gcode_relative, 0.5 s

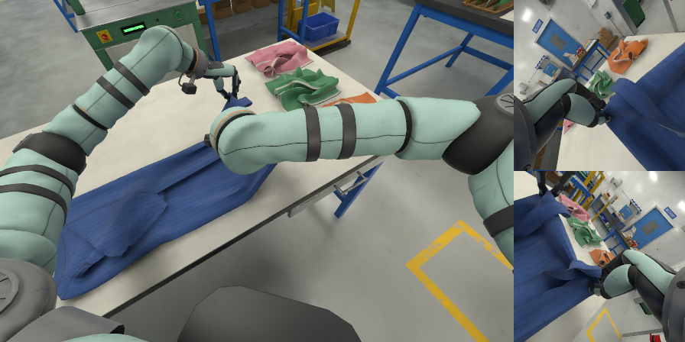R 474 69 936, 18 -6 -98, 94 -30 19, 4, tips 12 28 105, 14 45 106, 4 45 104. L 629 223 938, 13 -12 -98, -69 70 -18, 3, tips 13 -28 105, 19 -42 105, 3 -44 105. Base. Head 14 46. Camera 165 22 1306, 53 17 -83, 24 -97 -4

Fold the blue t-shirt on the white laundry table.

T1 G91 G1 X-27.0 Y24.4 Z49.2 A-0.7 B-3.1 C3.5 S0.0
T2 G91 G1 X-24.1 Y27.2 Z49.2 A-2.5 B-2.1 C0.2 S0.0
